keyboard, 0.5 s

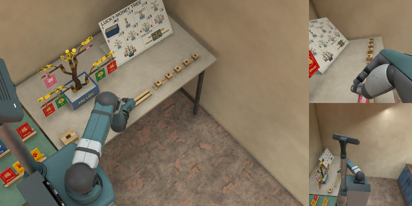R -179 2044 1140, -40 62 68, 86 0 51, 0, tips 15 36 125, 17 50 125, 7 44 73. Base. Camera 2172, 0 88 48, 100 1 0

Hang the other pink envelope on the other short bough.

> d1 r24 w7 i1 thumb 1 2 0 middle 0 0 -2
